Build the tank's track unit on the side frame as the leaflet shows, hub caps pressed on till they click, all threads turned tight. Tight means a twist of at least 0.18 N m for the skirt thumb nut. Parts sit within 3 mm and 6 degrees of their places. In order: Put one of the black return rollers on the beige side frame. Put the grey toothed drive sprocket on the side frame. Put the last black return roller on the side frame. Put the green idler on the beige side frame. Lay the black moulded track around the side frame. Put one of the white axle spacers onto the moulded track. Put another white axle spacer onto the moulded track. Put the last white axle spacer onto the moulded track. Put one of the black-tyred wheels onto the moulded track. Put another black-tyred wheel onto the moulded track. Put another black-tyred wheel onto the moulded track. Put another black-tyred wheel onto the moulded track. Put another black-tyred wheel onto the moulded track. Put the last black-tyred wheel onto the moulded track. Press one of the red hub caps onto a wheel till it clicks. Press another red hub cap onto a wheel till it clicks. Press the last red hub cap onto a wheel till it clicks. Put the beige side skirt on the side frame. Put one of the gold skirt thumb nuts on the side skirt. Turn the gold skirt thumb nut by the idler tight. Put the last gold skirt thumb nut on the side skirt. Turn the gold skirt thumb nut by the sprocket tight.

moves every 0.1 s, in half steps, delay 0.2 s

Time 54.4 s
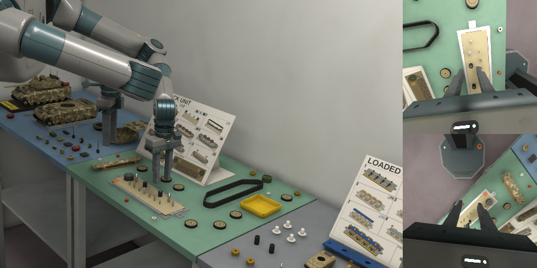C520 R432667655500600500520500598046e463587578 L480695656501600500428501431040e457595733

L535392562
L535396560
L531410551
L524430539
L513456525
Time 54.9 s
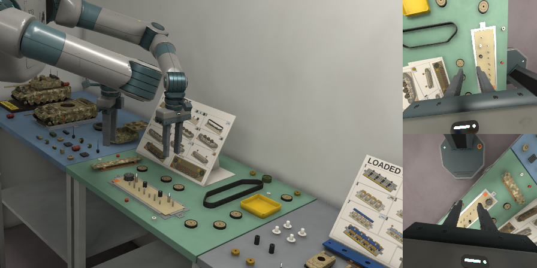C520 R432667655500600500520500598046e463587578 L487673668501600499428500431040e456582745

hold
hold
hold
hold
hold
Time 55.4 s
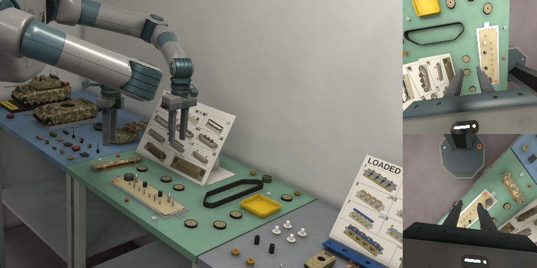C520 R432667655500600500520500598046e463587578 L490666673500600500428500431040e455578748

B502496506
B505489518
B510482532
B514475543
B517469553
B520464562
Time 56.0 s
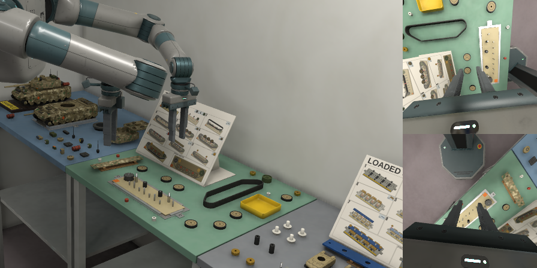C520 R433666656500600500513500599046e472587581 L490666677501600500433500426040e449578749

B523460569
B524458574
B525458576
B525458575
B524459572
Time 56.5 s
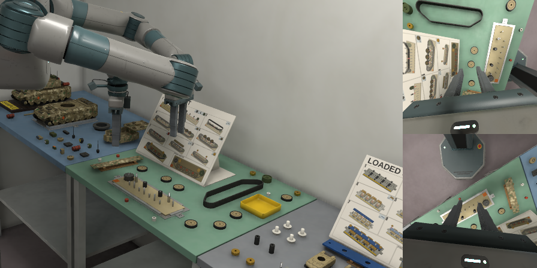C520 R438666657500600500488500599046e495587595 L488666692500600500453500412040e430578752

B521462567
B519466559
B516471550
B512478539
B508485527
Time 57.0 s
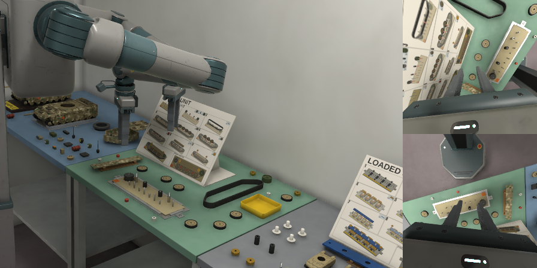C520 R444666660500600500463500593046e513587613 L483666706500600500477500403040e412578750

B504492514
B500495508
B498492513
B497484525
B496475538
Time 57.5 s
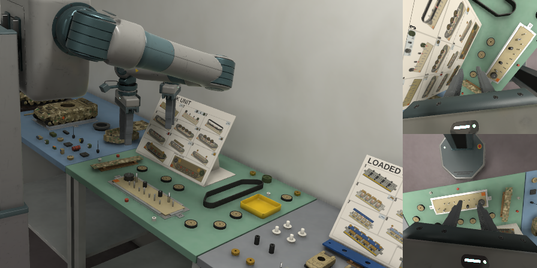C520 R444667661500600500456500590046e516587619 L480666710500600500484500401040e406578748

B495468549
B494461558
B494456565
B494453571
B494452575
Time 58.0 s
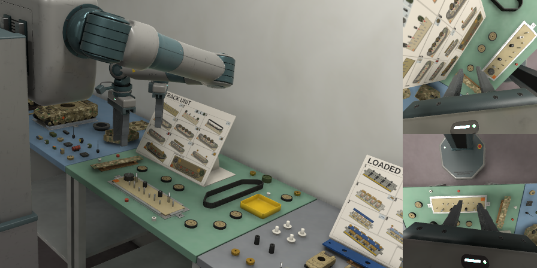C520 R440667655500600500441500581046e518587627 L467666710500600500502500400040e385578733

B494452576
B494453574
B494455569
B495459563
B495465554
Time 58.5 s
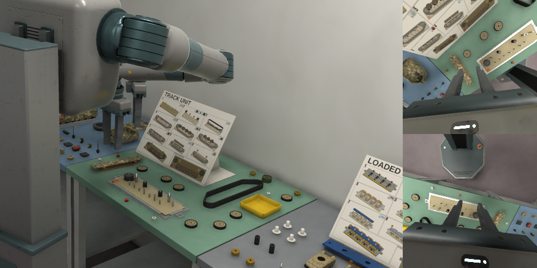C520 R434666646500600500421500561046e518587641 L445666706500600500530500404040e361578706

B495472544
B496479533
B498487521
hold
hold
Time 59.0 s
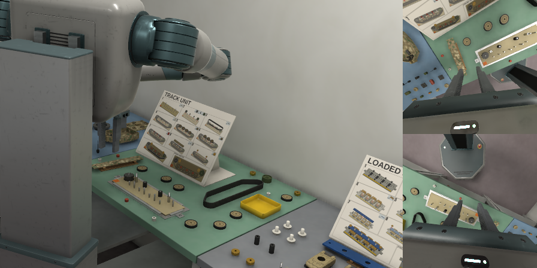C520 R433666640500600500412500547046e516587648 L433666700500600500546500411040e351578688

B500500500
R500504498 L500502498
R502516496e502518500 L502514494e502520500
R504534494e502536500 L502532494e502538500
R502552496e502554498 L502552496e504556500
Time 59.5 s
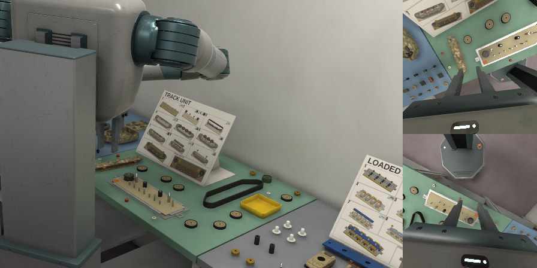C520 R433667640500600500411500546046e516588648 L432667701500600500546500411040e351579688

R500562498e502560498 L500564500e504562500
R500562500e502560498 L500562500e504562500
R500560498e502560498 L500560498e504560500
R502554498e504556498 L502554496e504556500
R502548496e504550500 L502546496e502552500
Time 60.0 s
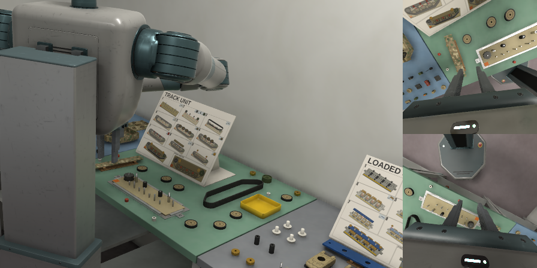C520 R433679640500600500411500546046e516600648 L432678701500600500546500411040e351591688

R502534498e504540502 L502532496e502544502
L502516498
hold
hold
hold
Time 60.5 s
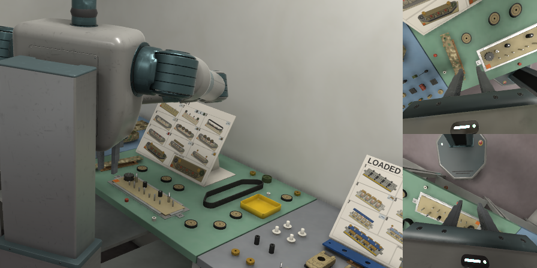C520 R433686640500600500411500546046e516607648 L432686700500600500546500411040e351598688

R532502504502502500510 L485506517500494500490
R567502515502504500500 L466516538500488500500
R603504525502506498500 L447524561500480500500
R624504532504508498500 L436530573500476500500
R634506533504508498500 L428532580500474500500
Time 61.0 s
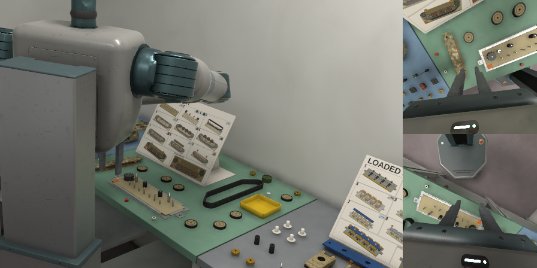C520 R439687641500600501412500547056e524606646 L429688704500600500550500413030e348599687

R638506533504508498500 L426532582500474500500
R640506533504508498500 L432532577502476502500
R640506533504510498500 L443534567502478502500
R640506535504510496500 L460540544502484500500
R640506535504510496500 L475544525
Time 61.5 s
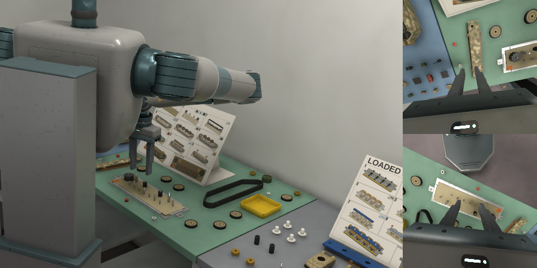C520 R467688649502600503415500552056e550601634 L415695721500600500565500424030e341602685

R640506535504508496500 L489540511502496500500
R640506535504508498500e580468426 L496532502
R640506535506508498500 L500520498
R640506535506510496500 L502512498
R640506533504510496500
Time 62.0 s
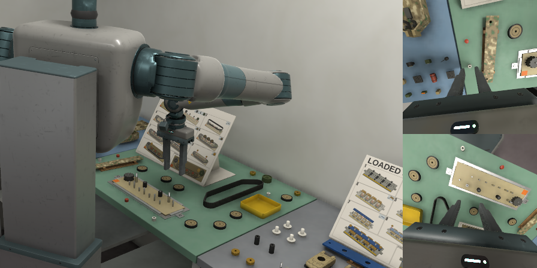C520 R496690657504600506418500558056e568595618 L410703726500600500569500427030e342606684

R640506537504508496500
R636506543504508496500
R633508551504508496500
R629512560504510496500
R624514568504510496500 L498498498
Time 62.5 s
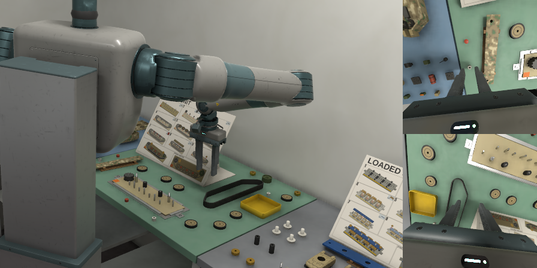C520 R525692666506599508422500563056e578592606 L411704726500600500569500427030e342607684

R620516574506510496500e496500506
R616516578506508496500
R616516580506508496500
R616516580504508496500
R616516582504508496500
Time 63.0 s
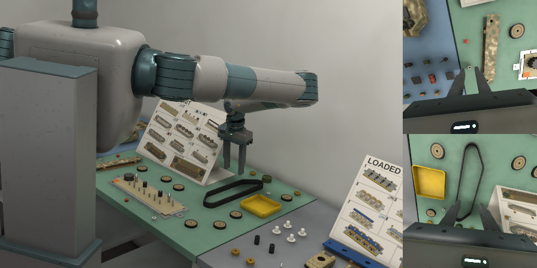C520 R550695681509599510426500568056e578592606 L410704726500600500569500427030e342606684

R614514582504508496500
R606512581506508496500
R596512573
R577514560
R554520545502502498500
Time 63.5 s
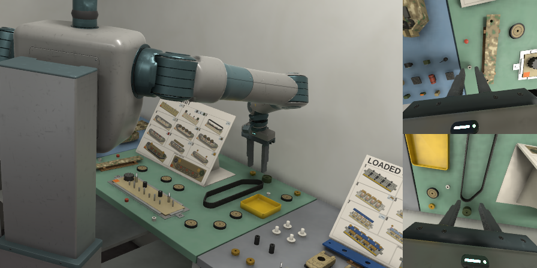C520 R574699699511599511430500572056e571597614 L410704726500600500569500427030e342606684

R529524527
R511522513
R500518502
R498512498
hold
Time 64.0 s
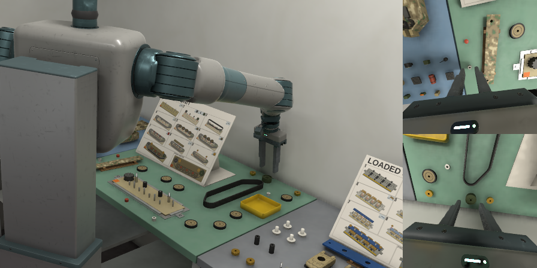C520 R583703707512599511431500573056e564603621 L410705726500600500569500427030e342606684

hold
R498498498
hold
hold
hold
hold
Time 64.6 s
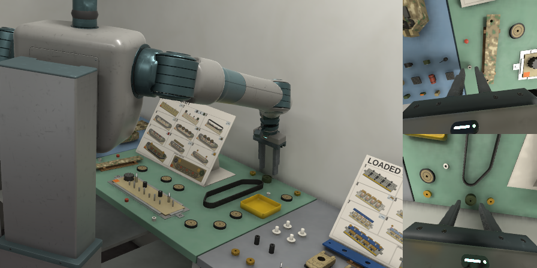C520 R583705707512599512431500573056e563604621 L410704726500600500569500427030e342606684

R496496498
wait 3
R496518498
R494536500
R494550498
R496546498
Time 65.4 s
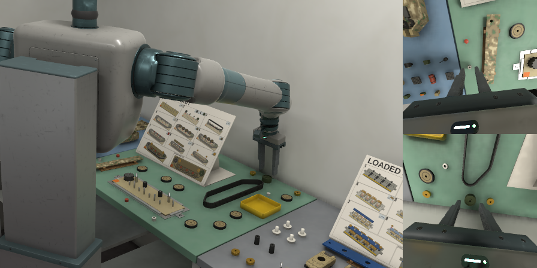C520 R583707707512599512431500573056e562605622 L410704726500600500569500427030e342606684

R498530498
hold
hold
R498498496502500498460
R498498496500500498460
